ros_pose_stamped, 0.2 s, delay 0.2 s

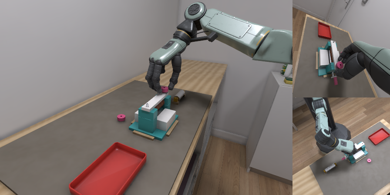R 715 -116 127, 0 0 -100, 61 80 0, 33, tips 20 30 148, 31 82 150, 8 82 150, -14 49 72. Camera 522 415 334, 41 -82 -41, -89 -46 2
pose: {position: {x: 0.7149, y: -0.1158, z: 0.1275}, orientation: {x: -0.319, y: -0.948, z: 0.001, w: 0.001}}
gripper: {position: 0.0333}
thumb: {thumb_x: 0.0197, thumb_y: 0.0295, thumb_z: 0.1484}
index: {index_x: 0.0305, index_y: 0.0819, index_z: 0.1499}
middle: {middle_x: 0.0082, middle_y: 0.0820, middle_z: 0.1496}
ring: {ring_x: -0.0140, ring_y: 0.0494, ring_z: 0.0715}

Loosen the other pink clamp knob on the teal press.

pose: {position: {x: 0.7150, y: -0.1145, z: 0.1265}, orientation: {x: -0.589, y: -0.808, z: -0.002, w: -0.001}}
gripper: {position: 0.0335}
thumb: {thumb_x: 0.0194, thumb_y: 0.0298, thumb_z: 0.1484}
index: {index_x: 0.0305, index_y: 0.0825, index_z: 0.1499}
middle: {middle_x: 0.0082, middle_y: 0.0823, middle_z: 0.1496}
ring: {ring_x: -0.0140, ring_y: 0.0484, ring_z: 0.0785}
